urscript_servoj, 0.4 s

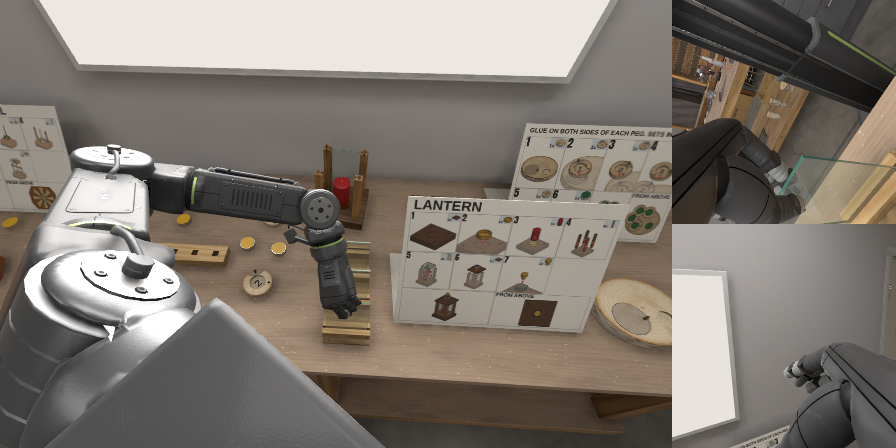R joints 113 59 -56 97 -91 71 -113, 509 -216 745, 37 69 -62, 92 -19 33, 81, tips 13 -10 103, 18 89 104, 3 89 105, -11 90 102, -24 88 86. L joints 40 69 -69 117 107 -65 -122, 321 192 145, 22 -33 -92, 83 56 0, 0, tips 13 -30 104, 20 -41 105, 6 -41 105, -8 -34 52, -17 -33 47. Torso joints 941. Base. Head 39 51. Camera 113 48 706, 49 39 -78, 62 -78 0
servoj([1.9711, 1.0302, -0.9828, 1.7015, -1.5832, 1.2324, -1.9737]) # right
rq_move(0) # right
set_thumb([0.013, -0.010, 0.103]) # right
set_index([0.018, 0.089, 0.104]) # right
set_middle([0.003, 0.089, 0.105]) # right
set_ring([-0.011, 0.090, 0.102]) # right
set_little([-0.024, 0.088, 0.086]) # right
servoj([0.6981, 1.1997, -1.2102, 2.0449, 1.8690, -1.1299, -2.1221]) # left
rq_move(255) # left
set_thumb([0.013, -0.030, 0.104]) # left
set_index([0.020, -0.041, 0.105]) # left
set_middle([0.006, -0.041, 0.105]) # left
set_ring([-0.008, -0.034, 0.052]) # left
set_little([-0.017, -0.033, 0.047]) # left
set_torso([0.941])
set_base([0.000, 0.000, 0.0000])
set_head([0.6749, 0.8864])

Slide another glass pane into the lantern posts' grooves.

servoj([1.9711, 1.0310, -0.9825, 1.7024, -1.5830, 1.2324, -1.9735]) # right
servoj([0.7223, 1.2249, -1.1874, 2.0833, 1.8927, -1.1546, -2.0926]) # left
set_thumb([0.014, -0.040, 0.102]) # left
set_index([0.019, -0.039, 0.104]) # left
set_middle([0.005, -0.038, 0.103]) # left
set_ring([-0.008, -0.034, 0.049]) # left
set_little([-0.017, -0.033, 0.045]) # left
set_base([0.000, 0.000, 0.0001])
set_head([0.6763, 0.8860])
